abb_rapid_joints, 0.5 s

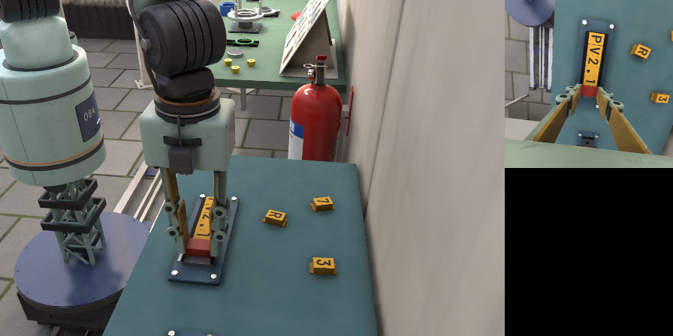R joints 46 45 97 0 38 45, 602 -584 50, 0 0 -100, 100 -1 0, 41. Torso joints 157. Base. Camera 756 -1130 562, -10 83 -55, 99 12 0
MoveAbsJ [45.6,45.2,96.8,-0.3,37.9,45.1], vmax, fine, tool0;
g_MoveTo 41.4;
Set_torso [157.2];
Set_base [0.0,0.0,0.0];

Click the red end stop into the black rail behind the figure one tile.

MoveAbsJ [45.6,46.1,96.9,-0.3,37.0,45.2], vmax, fine, tool0;
g_MoveTo 30.7;
Set_torso [156.3];
Set_base [0.1,0.0,0.0];
